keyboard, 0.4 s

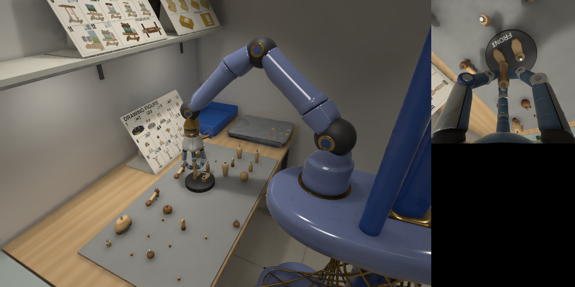R -106 617 885, -1 100 1, 11 1 -99, 16, tips 0 -15 145, 14 8 145, -14 8 145. Base. Camera 1514, -1 50 87, 100 3 0

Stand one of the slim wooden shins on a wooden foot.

> f9 x15
